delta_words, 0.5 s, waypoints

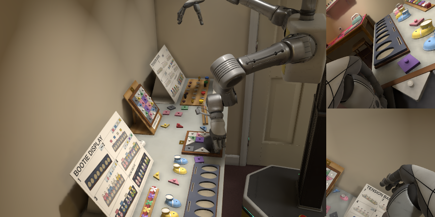R 126 361 1646, -5 100 2, -94 -5 33, 104, tips 9 -10 133, 25 112 135, 7 113 135, -11 113 131. L 197 861 1158, 1 100 -6, -4 6 100, 0, tips 18 -38 122, 19 -62 124, 7 -47 75, -11 -44 67. Camera 880, -3 47 88, 100 6 0

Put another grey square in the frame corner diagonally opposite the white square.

R right 0 tipaway 0 L up 2 cw 1 open 4t500503500i500497500m500500500r500500500
